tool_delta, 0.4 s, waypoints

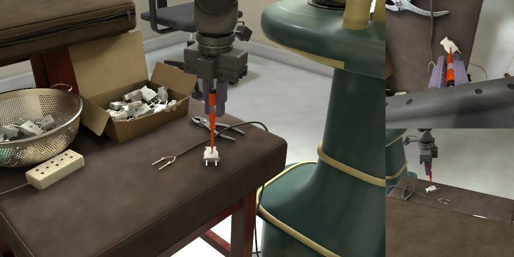R 36 353 706, 0 100 0, 86 0 -50, 14. Camera 464, -1 49 87, 100 2 0

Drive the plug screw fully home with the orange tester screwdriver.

R497500501500500500491
